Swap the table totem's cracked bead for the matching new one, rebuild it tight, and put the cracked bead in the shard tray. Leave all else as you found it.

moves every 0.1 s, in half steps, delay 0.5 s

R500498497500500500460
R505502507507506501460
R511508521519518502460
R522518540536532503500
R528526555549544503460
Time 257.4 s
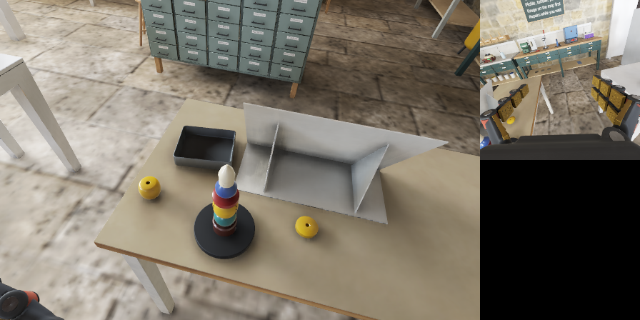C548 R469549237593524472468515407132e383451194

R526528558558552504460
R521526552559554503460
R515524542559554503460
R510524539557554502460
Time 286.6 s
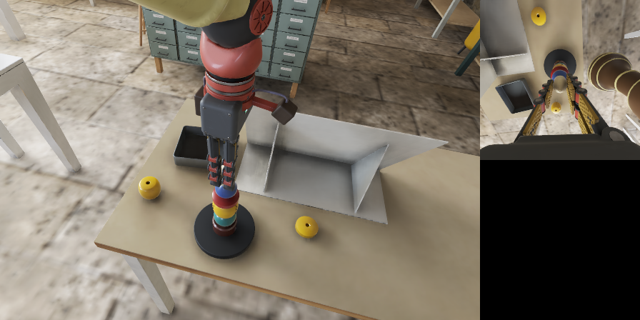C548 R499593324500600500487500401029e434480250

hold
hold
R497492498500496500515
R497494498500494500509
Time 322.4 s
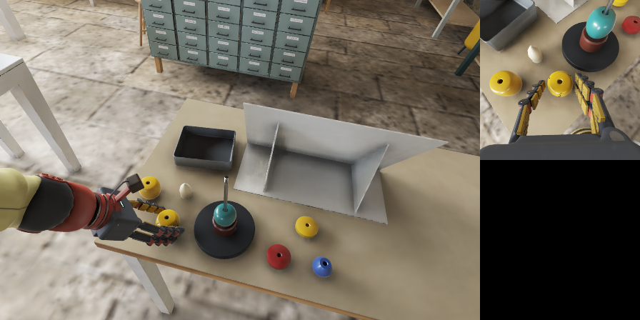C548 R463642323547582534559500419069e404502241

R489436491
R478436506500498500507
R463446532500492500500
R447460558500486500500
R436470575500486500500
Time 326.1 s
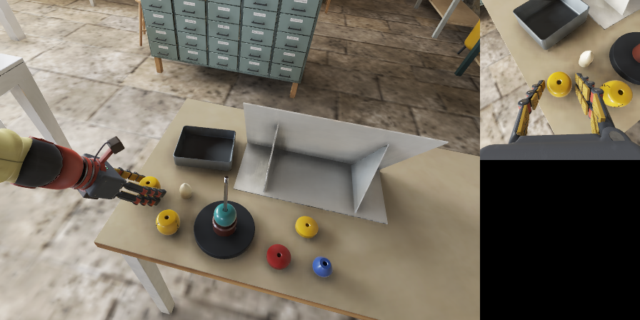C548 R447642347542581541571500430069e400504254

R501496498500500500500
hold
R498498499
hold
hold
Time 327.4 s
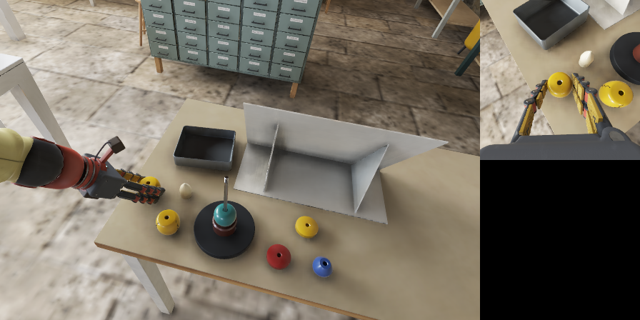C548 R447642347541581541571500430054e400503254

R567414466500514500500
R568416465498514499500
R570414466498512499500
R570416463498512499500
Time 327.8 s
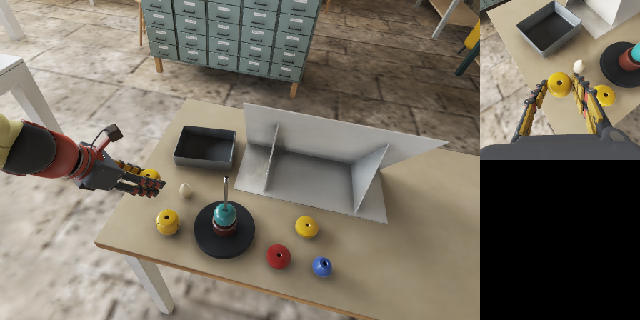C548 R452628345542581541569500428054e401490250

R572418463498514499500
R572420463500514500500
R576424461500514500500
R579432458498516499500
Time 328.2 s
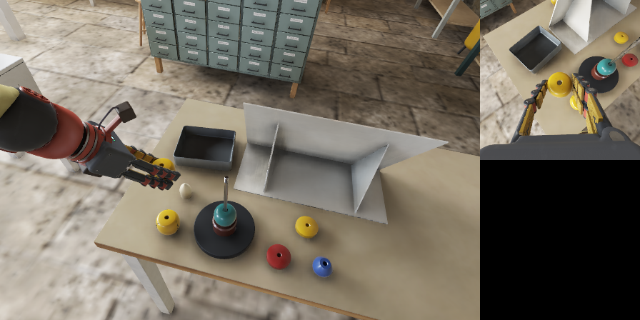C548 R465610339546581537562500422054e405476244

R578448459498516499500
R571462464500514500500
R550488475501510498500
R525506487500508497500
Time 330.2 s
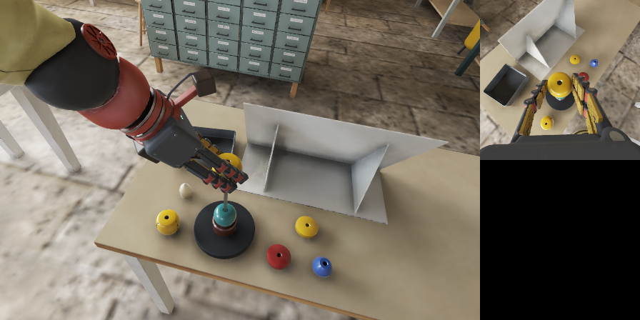C548 R498590323553581526545500410054e415465238

hold
hold
R497494495
hold
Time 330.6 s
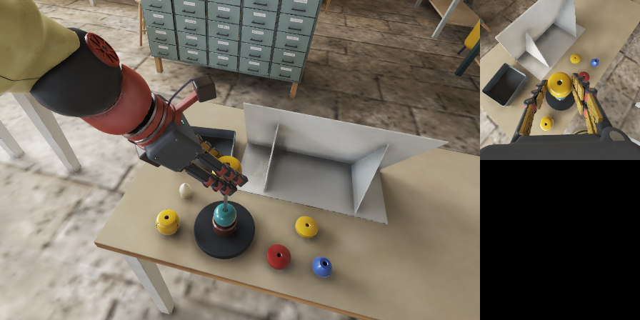C548 R498591323552581526545500410054e415466239

hold
R498494496500502500500
hold
R498506496
R497524498
R497546498
R497562498
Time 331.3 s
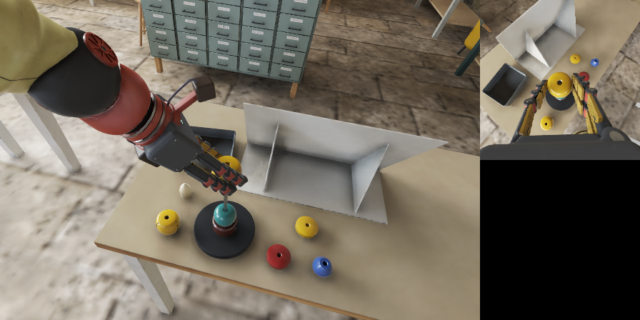C548 R498591323553581526545500410054e415466238

R498568496
R498570496
R498566496
R498562496
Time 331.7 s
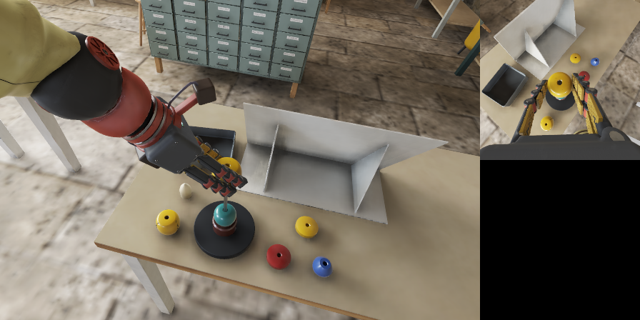C548 R498594323553581526544500410054e416469240

R500550497
R497532498
R498516496
hold
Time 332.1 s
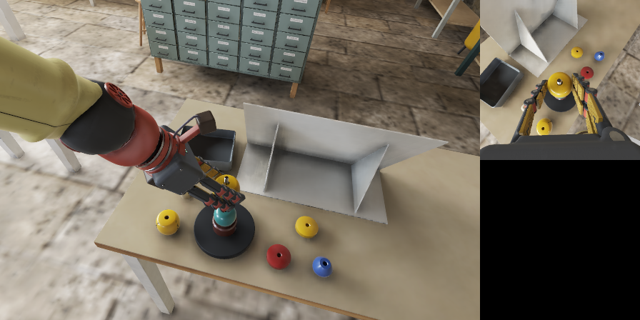C548 R498609323553581525544500410054e419478244

hold
R497496498
hold
hold
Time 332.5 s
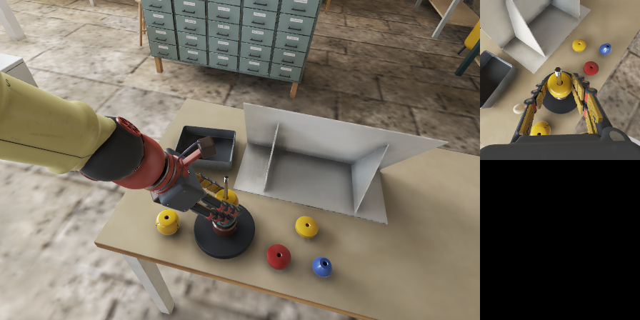C548 R498619323553581526544500410054e420485246

hold
R498496499500500500515
hold
hold
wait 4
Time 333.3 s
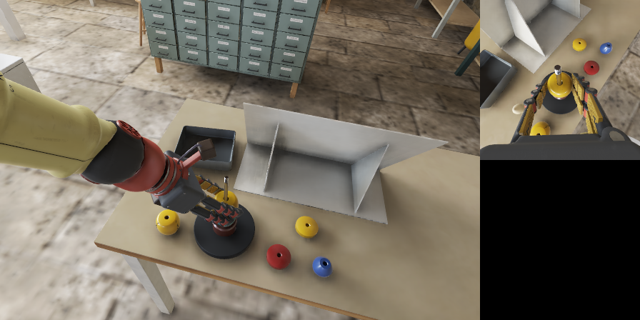C548 R498619323553581526544500410054e420485246

hold
R497496498
R486488492
R472476483
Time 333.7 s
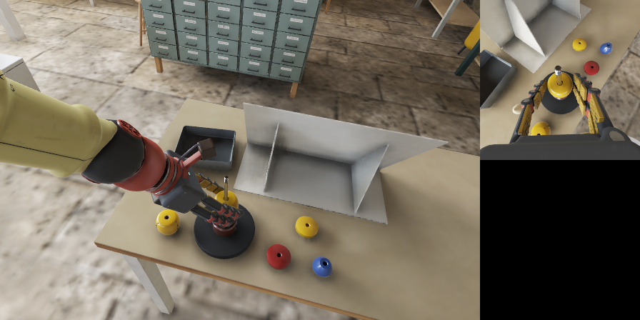C548 R498619323553581526544500410069e420485246

R460464474
R456458468500500500507
R480460454499502504500
R512464439497506508500
R550480433495510513500
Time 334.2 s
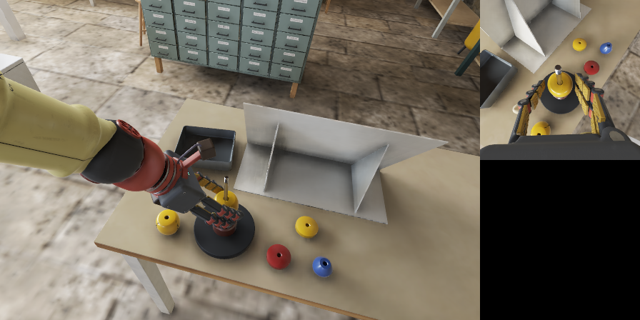C548 R496618322553581526544500410069e418483245

R572498437493512515500
R589524455493514515500
R594542477493512515500
R595556493495510513500
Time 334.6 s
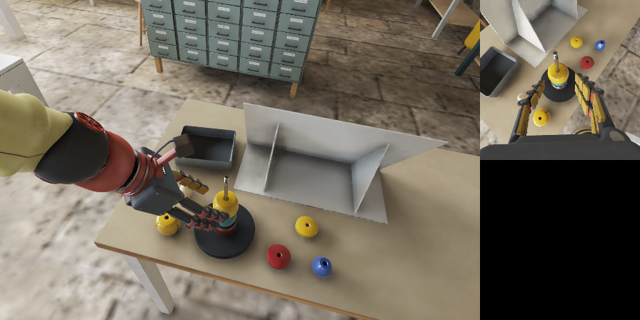C548 R490610315552582525543500410069e414474238

R593560501495510509500
R583562504497510508500
R575562505495510509500
R550558504
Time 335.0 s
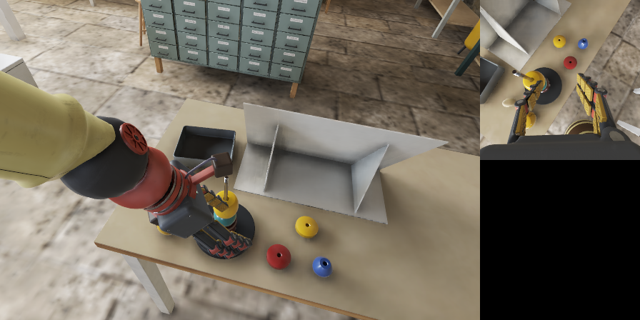C548 R503611304546587519536501407076e424471239

R524548501499502502500
R504526498
hold
hold
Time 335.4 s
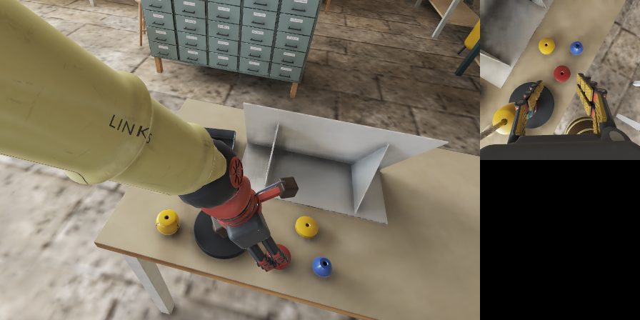C548 R522625304539591513530501404076e443481248

hold
R498498499
hold
hold
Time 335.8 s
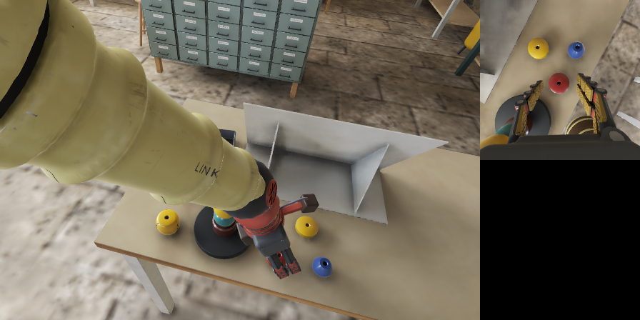C548 R529636305536593510527500404076e451491251

R497496500
hold
hold
hold
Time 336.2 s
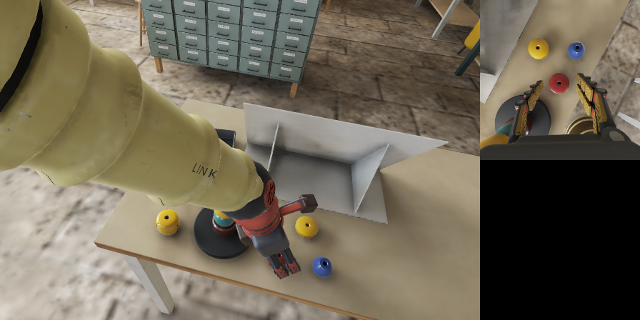C548 R529635305536593510527500404076e451491252

R497512498
R497528498500502500493
R497536498
R500526500
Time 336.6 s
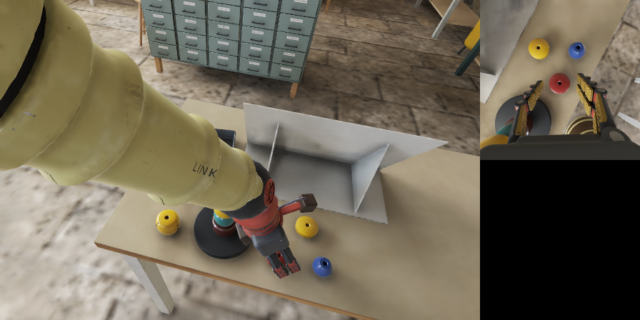C548 R529636305536593510527500404076e450492252

R498514499
hold
R497496498
hold
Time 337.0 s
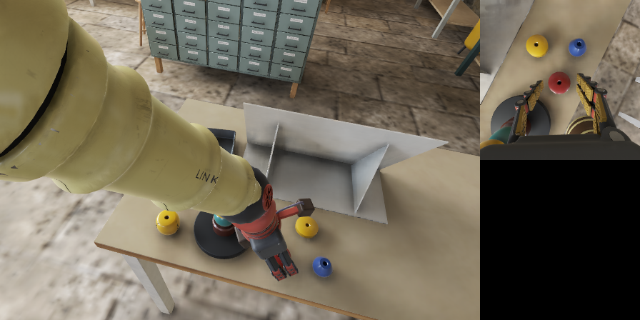C548 R529641305536593509526500403076e452495253

hold
hold
R498496499502500501476
hold
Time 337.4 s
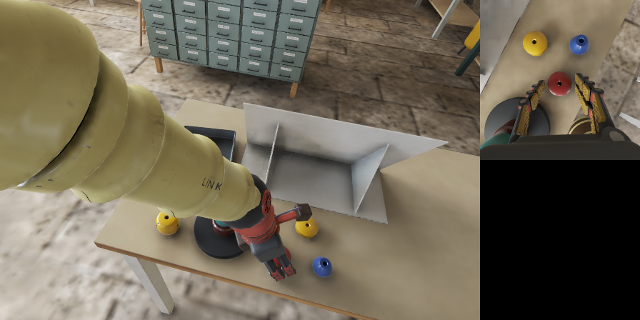C548 R529643305536593510526500403069e452497254

hold
hold
hold
hold
hold
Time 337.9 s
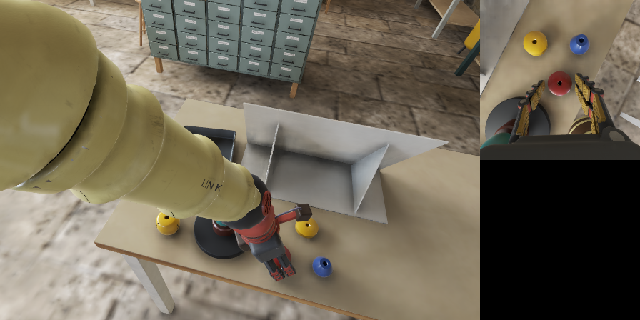C548 R529643305536593510526500403069e453497254

hold
hold
hold
R497486498
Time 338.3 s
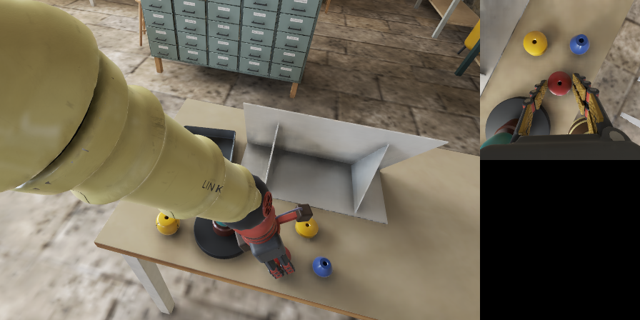C548 R529643305536593510526501403055e453497254

R497468498
R493440502501498498500
R483414505498496499500
R473396512498494499500
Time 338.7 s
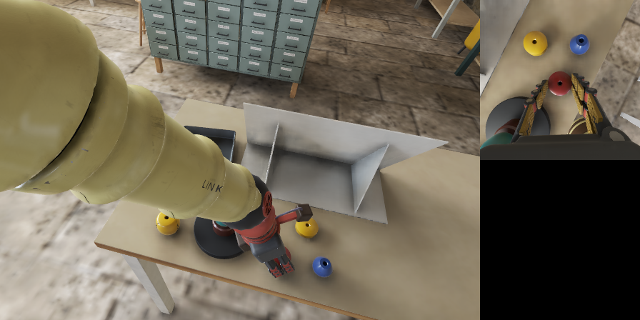C548 R529643305536593510526500403054e453497254

R465392516500494500500
R460394519500492500500
R458394521499492502500
R456398521499492502500
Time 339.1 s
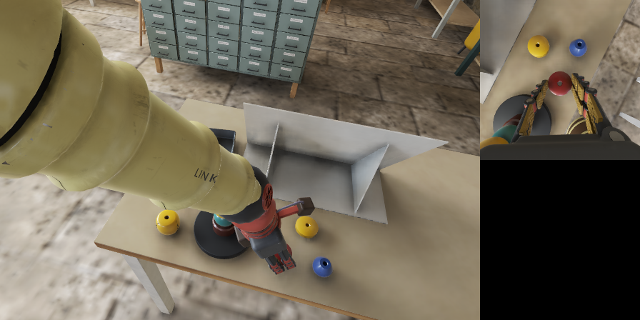C548 R528636305536593511527501404054e451493252

R450400525500492503500
R444404530502492501500
R436410534500490500500
R430426534500490500500
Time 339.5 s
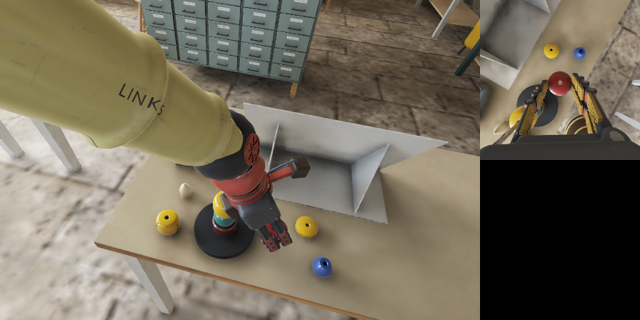C548 R520612310536592512532500405054e439475247

R429448536499490502500
R441476530499492502500
R462502519499494502500
R482514506502494501500
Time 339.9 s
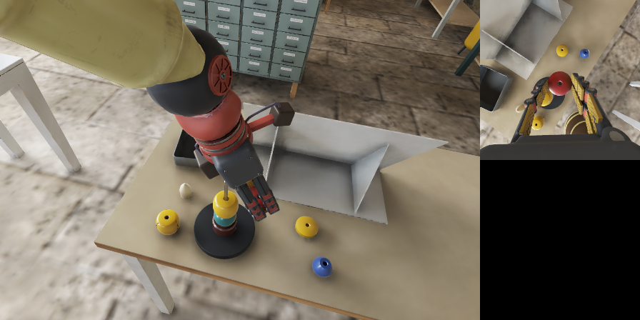C548 R510593316535592515538500407054e428465242

R494508501
hold
hold
hold
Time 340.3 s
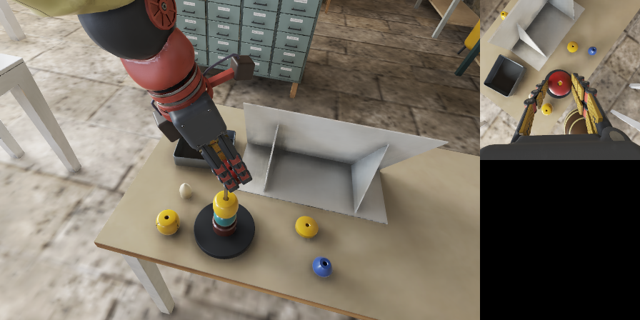C548 R498587322534593516543499410054e421462242

hold
R498498499
R497502498
R497504498
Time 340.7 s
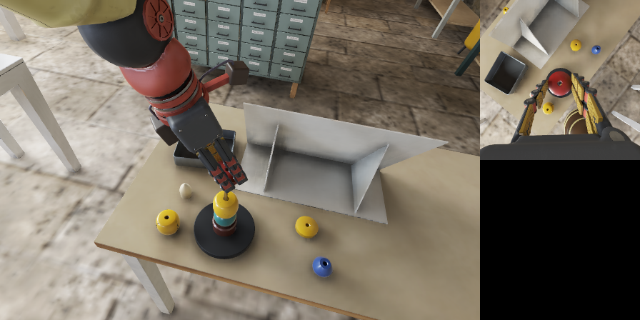C548 R498589323533593517544501410054e421462242

R497506498
R497506498
R497506498
R498506499
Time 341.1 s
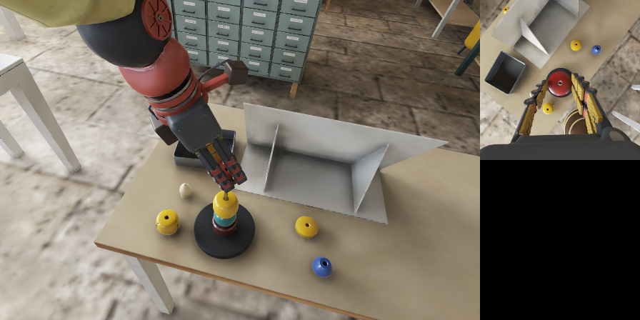C548 R498589323533593517544500410054e421462243

hold
hold
hold
hold
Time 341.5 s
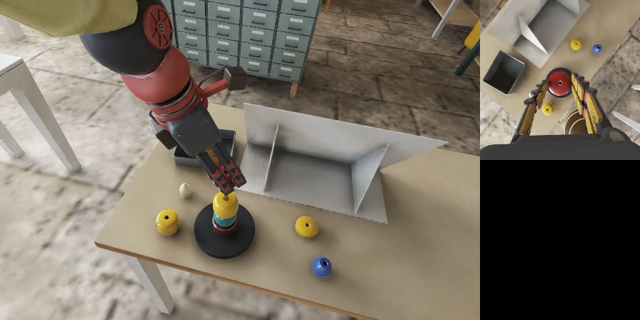C548 R497591323533593517544500410054e422463243

hold
hold
R498496496
hold
R498494496
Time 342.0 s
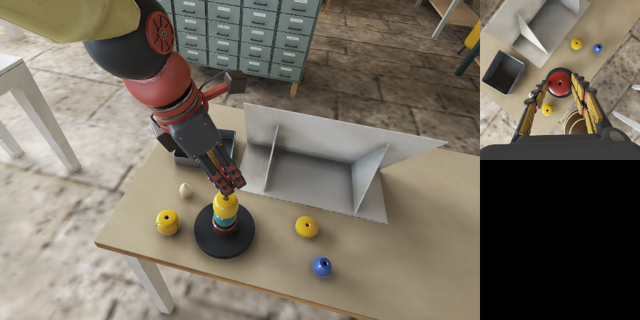C548 R498592323533593517544500410054e422463244

R497494498
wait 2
R498512499
R498528499
R498546499
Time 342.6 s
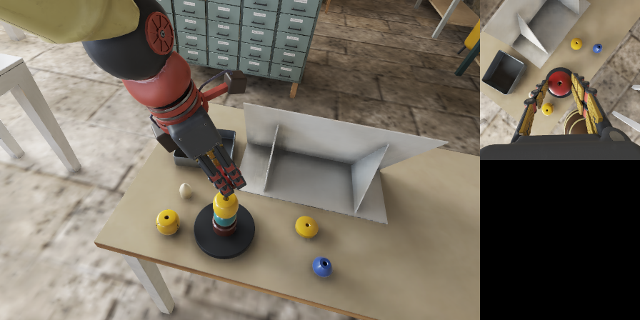C548 R497592323533593517544501410054e422463244

R498552499
R498552496
R498542496
R497528498
R497518498
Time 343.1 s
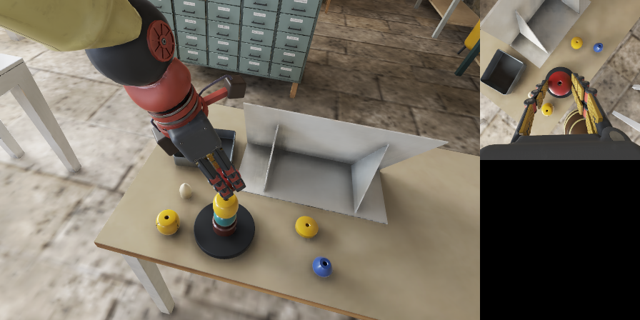C548 R497595323533593517544500410054e423465245

hold
R497498498
hold
hold
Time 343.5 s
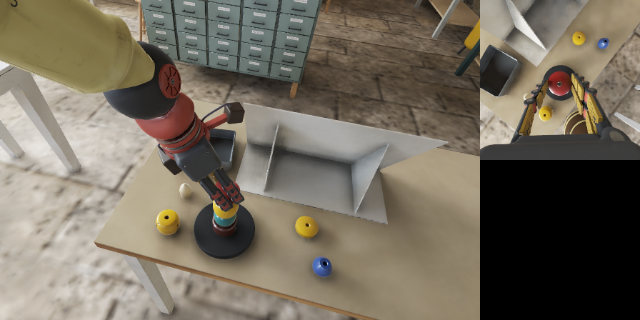C548 R498607323533593517544500410054e427470249

R497498498500500500515
hold
hold
hold
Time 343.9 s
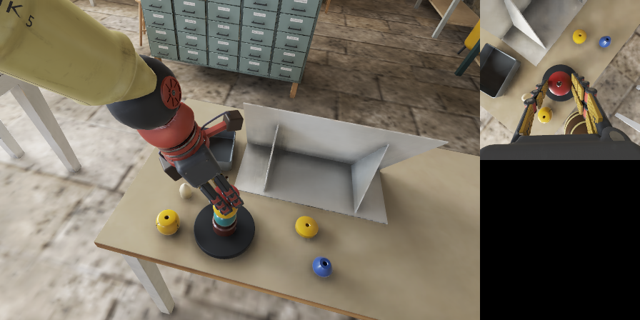C548 R497608323534593517544500410054e427471250

hold
hold
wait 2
R492490494
R480480487
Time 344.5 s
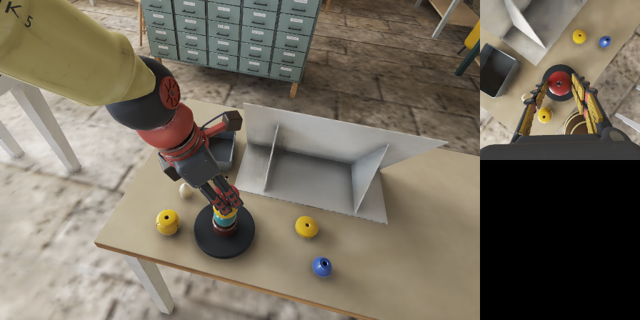C548 R497609323534593517544500410060e427471250

R466470481
R456462475
R467466467498502499495
R496480456501506496500
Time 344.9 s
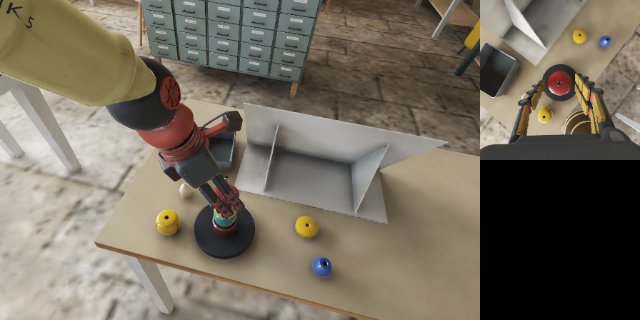C548 R497608322534593517544500410069e426470250

R532498443502510494500
R559512434503512490505
R578518436504514488500
R586526445503514487500
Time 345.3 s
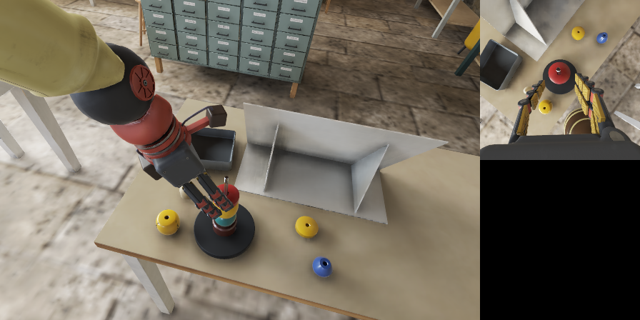C548 R490602318534592517544500410069e421464244

R591528462503514487500
R594532474503512487500
R596534484504512488500
R598536488504512488500
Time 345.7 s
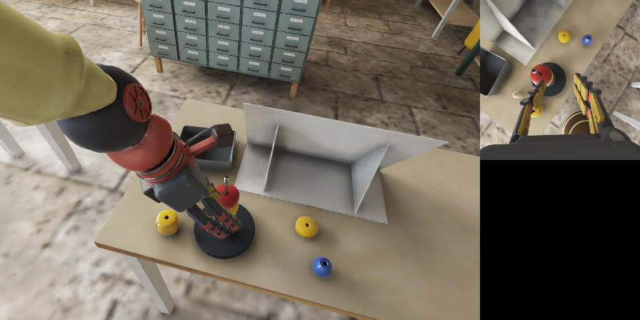C548 R501604306541590516537500407064e424465240

R597538492504512488500
R596538494504510488500
R592540496504510488500
R585544498503510487500
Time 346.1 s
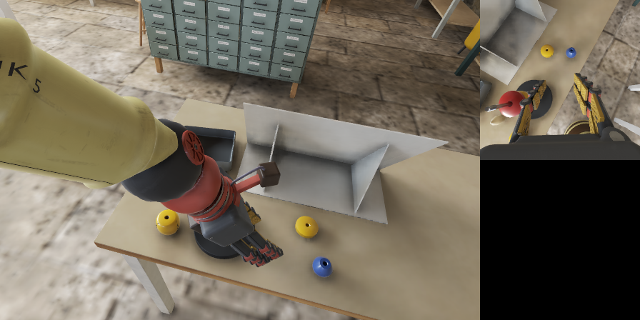C548 R520612299549586514529499404064e434474241

R565544498501510488500
R537540501
R513524503
R500510500502500497500
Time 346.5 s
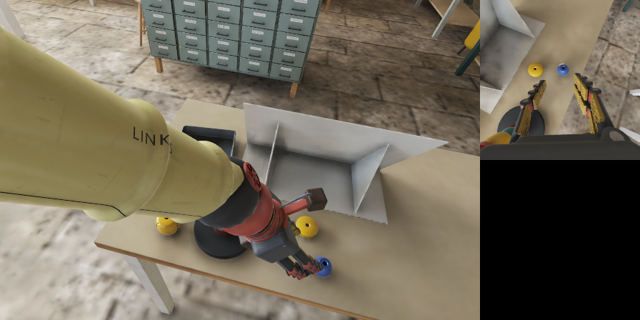C548 R540621298555582512521500402064e444487243

hold
hold
hold
hold
